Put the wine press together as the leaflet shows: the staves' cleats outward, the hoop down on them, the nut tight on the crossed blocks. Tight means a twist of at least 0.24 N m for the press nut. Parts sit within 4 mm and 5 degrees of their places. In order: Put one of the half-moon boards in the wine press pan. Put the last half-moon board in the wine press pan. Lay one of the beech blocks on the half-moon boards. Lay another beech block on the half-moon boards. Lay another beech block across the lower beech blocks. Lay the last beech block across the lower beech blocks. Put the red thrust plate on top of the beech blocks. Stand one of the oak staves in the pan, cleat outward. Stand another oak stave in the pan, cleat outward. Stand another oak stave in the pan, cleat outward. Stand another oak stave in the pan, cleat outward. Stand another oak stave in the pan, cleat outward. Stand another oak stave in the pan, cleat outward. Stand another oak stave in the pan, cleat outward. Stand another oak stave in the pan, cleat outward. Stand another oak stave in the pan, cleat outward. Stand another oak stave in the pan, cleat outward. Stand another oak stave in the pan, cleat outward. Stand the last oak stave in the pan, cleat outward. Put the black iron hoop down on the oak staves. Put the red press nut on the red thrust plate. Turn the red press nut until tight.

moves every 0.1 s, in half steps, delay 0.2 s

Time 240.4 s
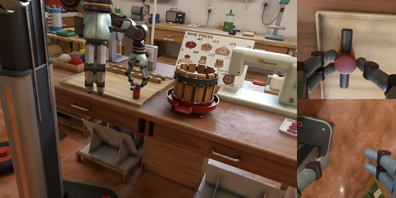C524 R474546377499600491513491401054t500464645i512535647m488535647e398505391 L495597512500600500411500546027t500523646i512479647m488478647e423506524

Lt500483494i500512496m500512496
L500498500t500477490i500517494m500517494
L500480500
L502458501i500517494m500518494
L511432504
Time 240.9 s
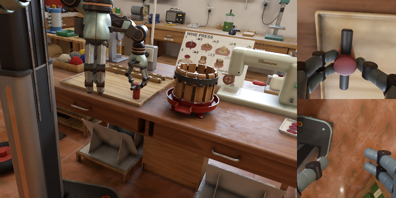C524 R474546377499600491513491401054t500464645i512535647m488535647e398506391 L494596512500600500411500546024t500521645i512480646m488479646e422506524

L524412511
L545394516
L562392518
L577394515
L588398508
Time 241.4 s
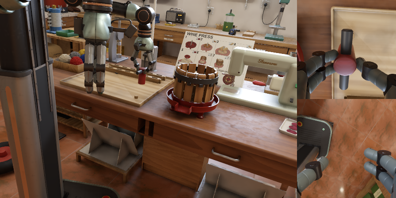C524 R474546377499600491513491401054t500464645i512535647m488535647e398505391 L503573515501600500411501546024t500521645i512480646m488479647e427505534

L596408500
L603418490
L612430479
L617446465
L613472451
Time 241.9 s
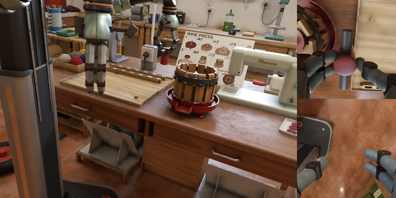C524 R475546378499600490513491401054t500464645i512535647m488535647e398505391 L530551514500600500411500546024t500521645i512480646m488479647e455509534

L603496444
L580516444
L556526450
L533528467
L519518483
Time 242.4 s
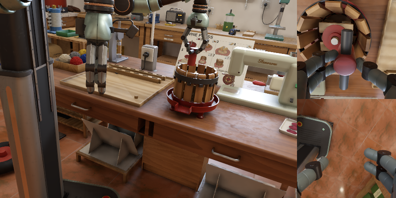C524 R475547377499600491513491401054t500464645i512535647m488535647e398505391 L555551500499600500411499546024t500521645i512480646m488479647e478508512

L508508495
hold
hold
hold
hold
hold
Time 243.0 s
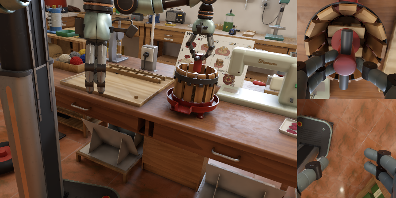C524 R475546377499600491513491401054t500464645i512535647m488535647e398505391 L558554498500600500411500546024t500521645i512480646m488479647e480508509

hold
L496494501
hold
L496496499
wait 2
L500502500
L500508500499498497500
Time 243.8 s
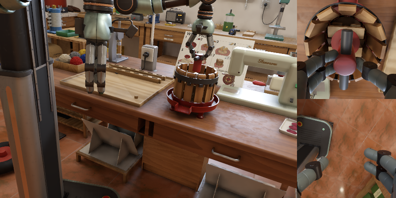C524 R475546377499600491513491401054t500464645i512535647m488535647e398505391 L558554498500600500411500546024t500521645i512480646m488479647e480508509

L497508501
L497506501501500498500
L497504501
L496504499500506500500
L497500501500536500500
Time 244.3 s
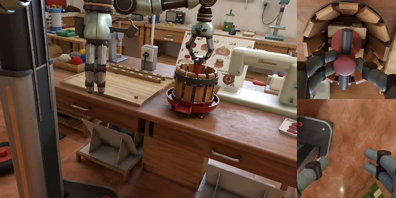C524 R475546377499600491513491401054t500464645i512535647m488535647e398505391 L558557498501600500411501545024t500521645i512480646m488479647e479508510

L499500502500570500500
L499500502500586500500
L500500500500588500500
L500500500500590500500
L500500500500590500500
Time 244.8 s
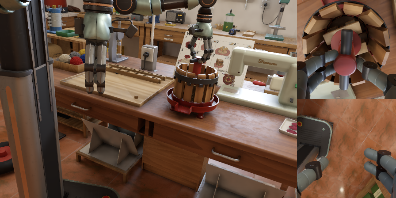C524 R475546377499600491513491401054t500464645i512535647m488535647e398505391 L558558498501600499450501587024t500521645i512480646m488479647e479508510

L500500500500588500500
L501500498500584500500
L501500498500554500500
hold
hold
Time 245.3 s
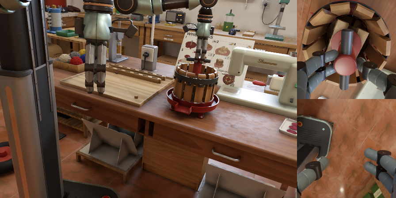C524 R475546377499600491513491401054t500464645i512535647m488535647e398505391 L558558498500600498520502598024t500521645i512480646m488479647e480507510

hold
Lt500489496i500509497m500509497
L498498499497500501500t500499500i500501500m500501500
L499492502484500503500t500501500i500498500m500499500
L500484506470500506500t500502500i500497500m500497500
L501480509463500508500t500503500i500496500m500496500
L503480510461498507500t500507500i500492500m500491500
